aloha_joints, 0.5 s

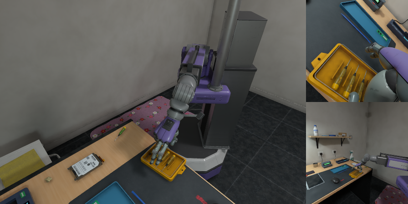R joints -75 96 67 -13 -64 24, 237 619 44, -3 -4 -100, 59 81 -5, 93, tips 17 24 104, 26 134 98, 4 139 105, -9 31 79, -18 32 70. Torso joints 445. Camera 282 1109 625, 3 -81 -58, -100 -4 1
[-1.312, 1.668, 0.067, -0.228, -1.111, 0.411, 1.00, 0.017, 0.024, 0.104, 0.026, 0.134, 0.098, 0.004, 0.139, 0.105, -0.009, 0.031, 0.079, -0.018, 0.032, 0.070, 0.445]

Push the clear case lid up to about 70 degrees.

[-1.309, 1.627, 0.068, -0.232, -1.069, 0.419, 1.00, 0.017, 0.024, 0.104, 0.027, 0.140, 0.092, 0.004, 0.148, 0.099, -0.009, 0.031, 0.078, -0.018, 0.032, 0.070, 0.445]
